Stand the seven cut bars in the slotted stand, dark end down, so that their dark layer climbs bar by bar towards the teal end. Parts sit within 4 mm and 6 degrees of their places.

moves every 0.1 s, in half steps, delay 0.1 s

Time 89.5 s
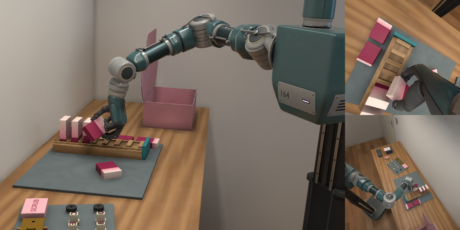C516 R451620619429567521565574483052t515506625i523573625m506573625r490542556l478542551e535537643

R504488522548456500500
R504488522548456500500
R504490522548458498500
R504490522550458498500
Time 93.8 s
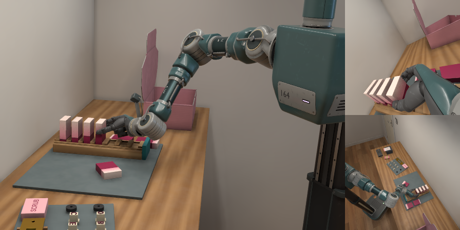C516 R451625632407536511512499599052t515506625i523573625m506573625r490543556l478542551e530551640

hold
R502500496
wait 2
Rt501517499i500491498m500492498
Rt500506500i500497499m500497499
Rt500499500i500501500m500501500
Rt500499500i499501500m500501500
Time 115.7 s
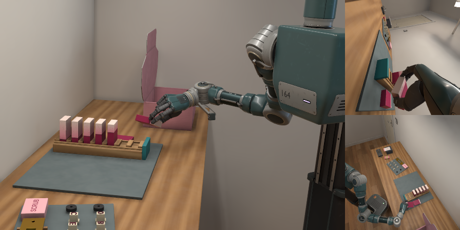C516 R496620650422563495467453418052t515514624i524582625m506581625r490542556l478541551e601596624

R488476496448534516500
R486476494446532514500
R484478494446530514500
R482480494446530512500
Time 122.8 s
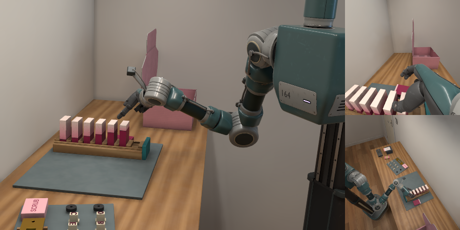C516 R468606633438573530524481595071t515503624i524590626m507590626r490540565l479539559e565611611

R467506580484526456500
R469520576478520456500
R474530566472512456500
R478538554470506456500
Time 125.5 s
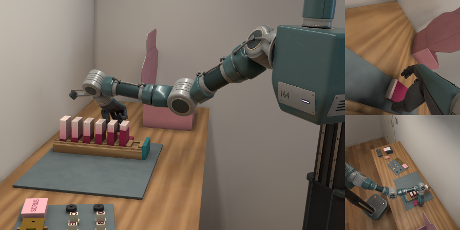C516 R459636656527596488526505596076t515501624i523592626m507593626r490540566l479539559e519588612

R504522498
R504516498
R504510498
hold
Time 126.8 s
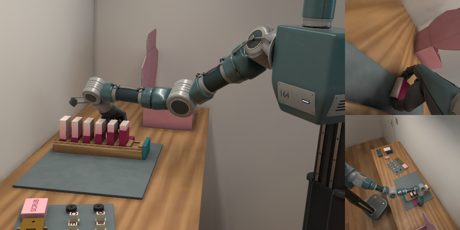C516 R459641656528595488526505596058t515506625i523579626m507579626r490540566l479539559e519588610

Rt501522498i500494499m499494498r500500497l501500498
Rt501526496i499490498m499490497
Rt500522497i499490499m499489497r500500497l501501497
Rt501524496i499487498m500486496r500500497
Rl501500498
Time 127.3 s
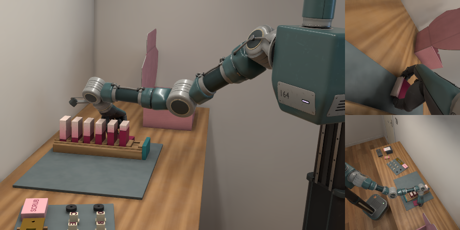C516 R459641656528595488526505596052t515512624i523579625m506579625r490540563l479540557e519588610

Rr500500497l500500498
Rl500500498
hold
Rt500524496m499487497r500501497l500501498
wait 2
Rr500501498l500501498
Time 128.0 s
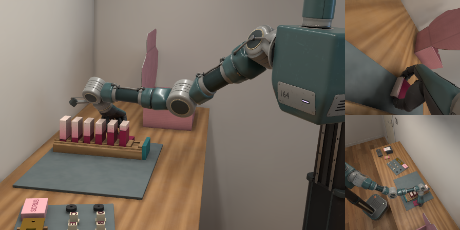C516 R459641656528595488526505596052t515512624i524578625m506578625r490541558l478541553e519588610

hold
R504494500
R504490500r500502499
R504484502
R504480502
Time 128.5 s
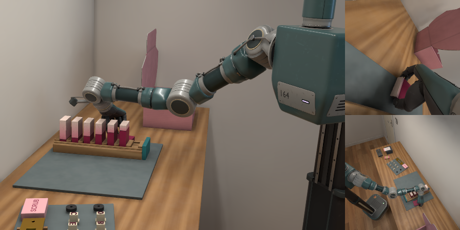C516 R459641656528595488526505596052t515512624i524578625m506579625r490542556l478542551e519588610

R504476502
R506476500
R506482500
hold
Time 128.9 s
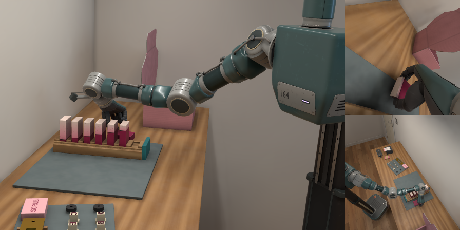C516 R459637657527595488526505596052t515512624i524578625m506579625r490543556l478542551e519588612

hold
hold
R504484498502500502500
R504472498506500506500
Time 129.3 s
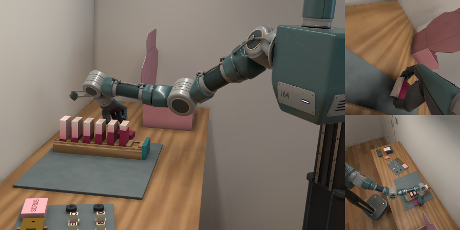C516 R459636657528595488526505596052t515512624i524578625m506579625r490543556l478542551e519588612

R508466496514502512500e524512514
R512466494522502516500
R516464492530502524500
R520464490536504530500
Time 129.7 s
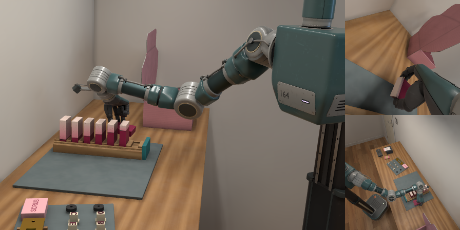C516 R460629657518598500527495596052t515512624i524578625m506579625r490543556l478542551e525591614

R526464488542504536500
R530464488544502542500
R534464488544500544500
R538462486544498544500e584528511
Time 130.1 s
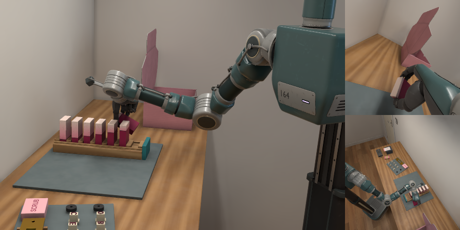C516 R464621656489595530533475591052t515512624i524578625m506579625r490543556l478542551e540600616

R544460482542494546500
R550462480538488550500
R556464478530482550500
R560466474520478550500e626506505
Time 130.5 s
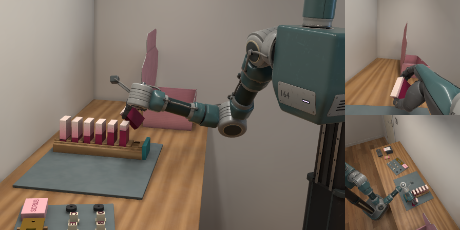C516 R472612653456573553539462584052t514512624i524578625m506579625r490543556l478542551e560606618

R560472466506470548500e632494503
R556482460492464544500e634486495
R542494456474462536500e616482491
R524504452462464528500e592478493
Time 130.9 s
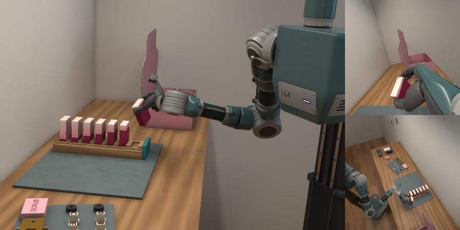C516 R483607646424552539530475592052t514512624i524578625m506579625r490543556l478542551e588606618

R506514452460468518500e560480496
R494522454462474512500e534484500
R486528456470482506500e510496498
R480530456478490502500e492506496
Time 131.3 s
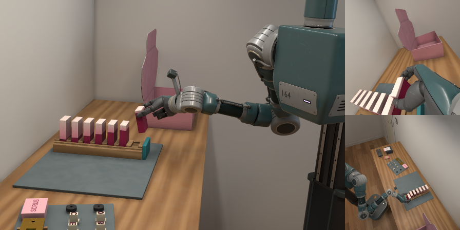C516 R484610635412548507511505599052t514512624i524578625m506579625r490543556l478542551e603602616

R482524464488494500500
R486516476
R494508488
R498502494t503524496m500486497
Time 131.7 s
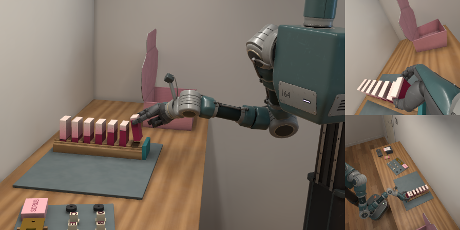C516 R480615628412548500507513599052t514512624i524578625m506579625r490543556l478542551e601604615

hold
hold
hold
hold
R500500498
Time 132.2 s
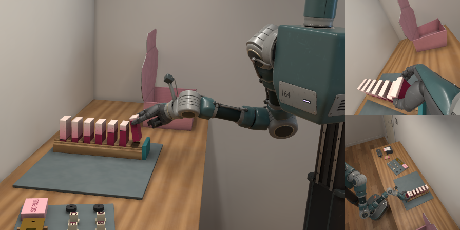C516 R480615628412548500507513599052t515512624i524578625m506578625r490543556l478542551e601604614

R498500500
hold
hold
hold
R502508496500500504500
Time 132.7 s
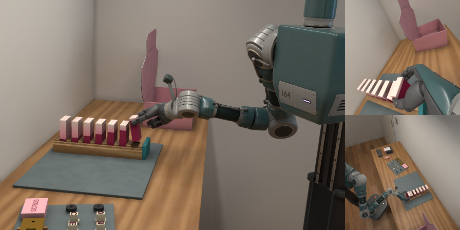C516 R480615628412548500507513599052t515512624i524578625m506578625r490543556l478542551e600604614

R502514496500500506500
R500514498
R498508498
R498508498500500504500t501523497m500487497
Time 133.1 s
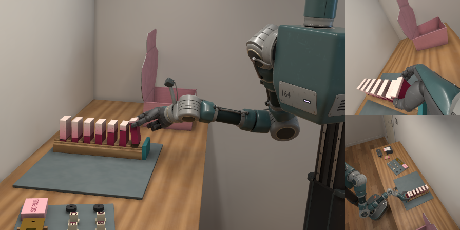C516 R480617628411546500507513599052t515512624i524578625m506578625r490543556l478542551e601605612

R502508498502502508500
R508508500502502510500e514504486
R510508500502500512500
R510508500502500512500
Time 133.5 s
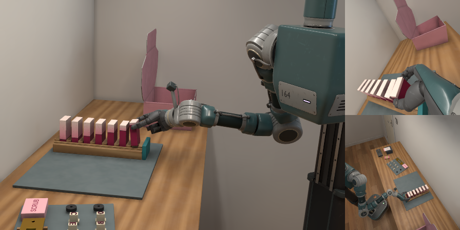C516 R480619628408540501507512599052t515511624i524578625m507578625r490543556l478542551e603607609

R510508496506500510500i499489499m500488497
R508508492510500510500
R506510488510500508500
R504506490506500504500
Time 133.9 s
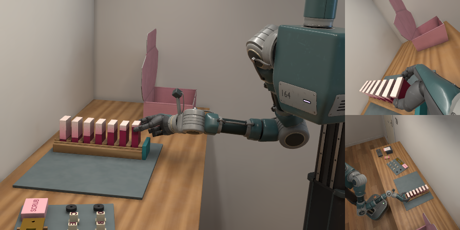C516 R482621628406533503506508600052t515511624i524578626m507578625r490543556l478542551e607608603

Rt502522497i498490498
Rm499488497
Rt503521497
Rt502516498i499492499m500491498
Rt501505500i500497500m500497500
Rt500499500i500501500m501500500
Rt500499500i500501500m500501500
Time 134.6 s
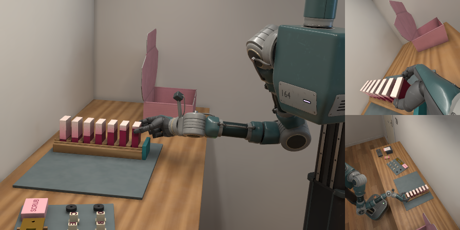C516 R482621627405532503506506600053t514510624i523578625m507579626r490543556l478542551e608609600

Rt500498500i500502500m500502500
R500500498t500498500i500502500m500502500
Rt500497500i500504500m500503500
Rt500498500i500503500
R502496498i500504500m500504500r500499502l500499501
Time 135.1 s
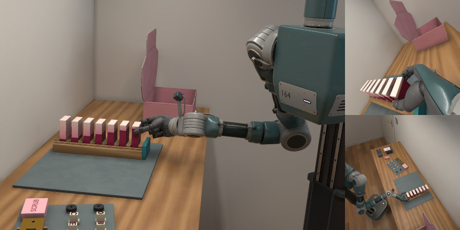C516 R482621627405532503506506600059t514508624i523581625m507582626r490543556l478542551e608609600

R508482498t501495500i500508500m500509499r500498506l501498505
R518462498t501494500i500509500m499509499r500498504l500499504e514484518
R528440498r500497504l501499506e524474526
R534422498r500498504e528468530
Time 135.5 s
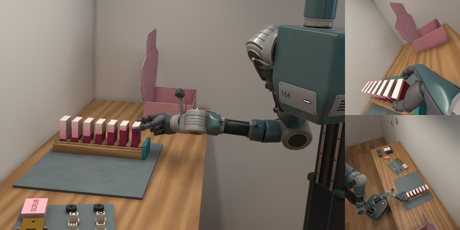C516 R484618627405532503506506600072t515503624i523590625m507590625r490542560l478540554e609608602

R538416496l501499504e528466532
R536418496l500500502e526466532
R530432494r500500502e520470524
R522450494l500500501e514478518
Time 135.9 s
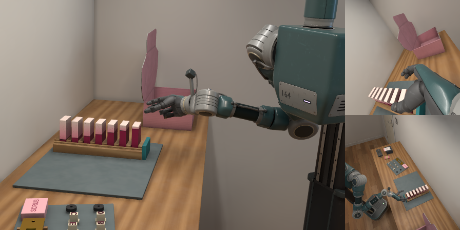C516 R491601627405532503506507600077t515501624i523592625m506593625r490539564l479539559e615601608

R512474496
Rr500501501
hold
hold
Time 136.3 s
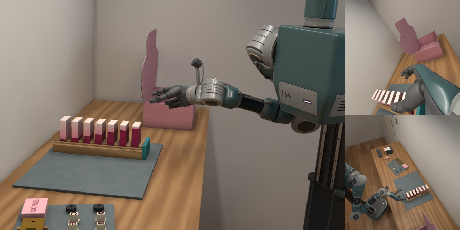C516 R495594627405532503506506600077t515501624i523592625m506593625r491540565l479539560e617598610

hold
hold
hold
hold
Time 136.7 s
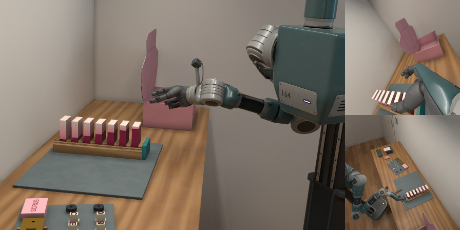C516 R495594627405532503506506600077t515501624i523592625m506593625r491540566l479539560e617598610

hold
hold
hold
hold
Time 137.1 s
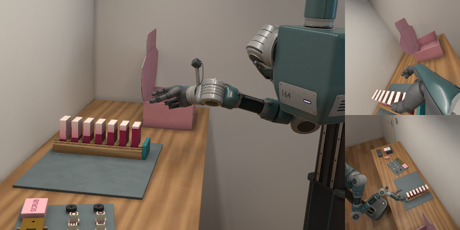C516 R495594627405532503506506600077t515501624i523592625m506593625r491540566l479539560e617598610

done
